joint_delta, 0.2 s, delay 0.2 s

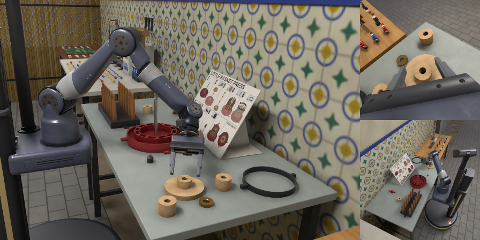R joints 36 56 75 -60 61 -60, 401 -453 69, -37 -67 -64, -87 49 0, 75. Torso joints 429. Base. Camera -16 -1335 587, 38 86 -33, 92 -40 3

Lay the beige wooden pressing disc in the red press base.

R499536500478483542485 B500500500
